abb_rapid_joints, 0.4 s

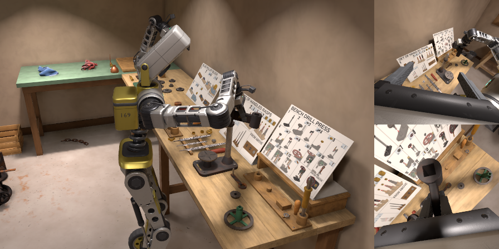R joints 102 34 -82 103 -100 102 90, 486 -144 346, 36 -14 -92, -40 -92 -1, 16. L joints 80 97 -6 112 -45 92 3, 247 320 600, 67 -54 -50, -64 -77 -3, 110. Torso joints 464. Base. Camera 14 -1520 1005, 13 89 -44, 99 -14 1
T_ROB_R: MoveAbsJ [101.9,34.2,-81.6,103.4,-100.2,102.4,89.7], vmax, fine, tool0;
T_ROB_R: g_MoveTo 15.9;
T_ROB_L: MoveAbsJ [79.7,97.4,-5.9,112.0,-45.4,92.4,3.0], vmax, fine, tool0;
T_ROB_L: g_MoveTo 110.0;
Set_torso [463.9];
Set_base [0.0,0.0,0.0];

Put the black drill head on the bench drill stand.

T_ROB_R: MoveAbsJ [111.2,25.7,-80.2,107.7,-91.7,99.3,85.5], vmax, fine, tool0;
T_ROB_R: g_MoveTo 0.3;
T_ROB_L: MoveAbsJ [78.5,97.1,-4.2,111.7,-45.5,92.8,3.3], vmax, fine, tool0;
Set_torso [462.6];
Set_base [-0.1,0.0,0.0];
